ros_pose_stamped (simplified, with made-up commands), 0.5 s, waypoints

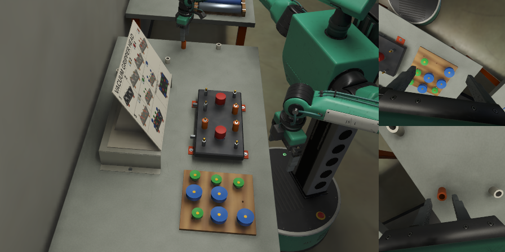R 446 -561 63, 0 -1 -100, 61 79 -1, 44. L 425 380 264, 0 0 -100, 0 100 0, 110. Base. Camera 945 1016 1151, -23 -65 -72, -96 28 5
right_pose: {position: {x: 0.4455, y: -0.5613, z: 0.0627}, orientation: {x: -0.321, y: -0.947, z: 0.003, w: 0.001}}
right_gripper: {position: 0.0439}
left_pose: {position: {x: 0.4246, y: 0.3800, z: 0.2643}, orientation: {x: 0.000, y: -1.000, z: 0.000, w: 0.001}}
left_gripper: {position: 0.1100}
base: {forward: 0.0000, left: 0.0000, turn_left: 0.000}

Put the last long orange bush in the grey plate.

right_pose: {position: {x: 0.4474, y: -0.5647, z: 0.0183}, orientation: {x: -0.321, y: -0.947, z: 0.003, w: 0.001}}
left_pose: {position: {x: 0.4245, y: 0.3799, z: 0.2644}, orientation: {x: 0.000, y: -1.000, z: 0.000, w: 0.000}}
base: {forward: 0.0000, left: -0.0001, turn_left: 0.000}
